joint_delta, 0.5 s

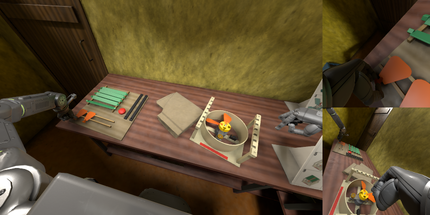R joints 5 120 -24 117 -4 34 103, 418 -317 1083, 9 29 -95, 67 69 27, 0, tips 18 37 68, 14 40 105, 5 37 63, -9 34 55, -19 32 50. L joints 82 75 -122 57 94 -49 71, 402 655 821, -3 -35 -93, -9 -93 36, 5, tips 14 -25 90, 15 -49 91, 6 -37 61, -8 -34 54, -18 -33 49. Torso joints 746. Base. Head 14 49. Camera 128 20 1413, 64 16 -75, 24 -97 0

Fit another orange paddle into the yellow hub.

R501500499500500500500500t500500501i500500500m500500500r500500501l500500501 L536526507536464469514495t501492498i501508497m500500494r500500497l501500496 B500500500
